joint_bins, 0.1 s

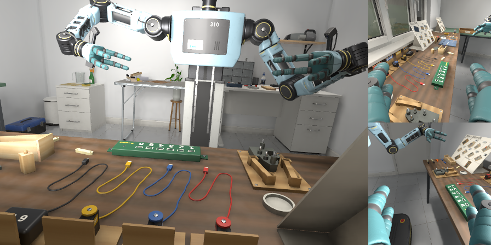R joints 8 109 -41 108 5 70 146, 357 -294 977, 12 96 -26, 99 -12 3, 112, tips 19 -66 131, 19 66 131, -19 66 131, -19 -66 131. L joints 6 33 22 102 107 -83 31, 481 273 998, 43 -89 -18, -90 -44 2, 112, tips 19 66 131, 19 -66 131, -19 -66 131, -19 66 131. Torso joints 645. Base. Camera 1135 85 1002, -95 -15 -27, -17 98 6

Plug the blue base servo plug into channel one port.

128 128 128 128 128 128 128 255 128 128 128 128 128 128 128 128 128 128 128 128 128 128 128 129 128 128 128 255 128 128 128 128 128 128 128 128 128 128 128 128 128 143 139 120
